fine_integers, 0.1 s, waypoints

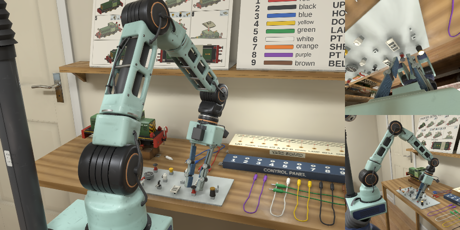R 362 -69 848, -41 12 -90, -27 -96 0, 29. Base. Camera -542 -390 1376, 88 37 -31, 37 -93 -5
36196,-6854,84812,-29796,4024,6689,2895,0,0,0

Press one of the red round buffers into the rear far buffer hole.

36188,-6859,84850,-29788,3962,6624,0,-15,9,0
